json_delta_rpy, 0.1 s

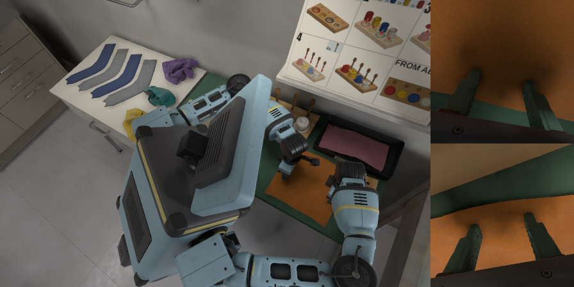R 560 -190 813, 0 -1 -100, -85 -53 0, 52. L 465 -28 813, 0 0 -100, -85 -53 0, 53. Base. Camera 148 -361 1813, 9 51 -85, 90 -41 -15

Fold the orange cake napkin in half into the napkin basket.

{"right": {"position": {"x": -0.1, "y": 0.0, "z": 0.5}, "grip": 0.41}, "left": {"position": {"x": -0.1, "y": -0.3, "z": -0.6}, "rotation": {"roll": -0.1, "pitch": 0.2, "yaw": 0.1}, "grip": 0.40}}
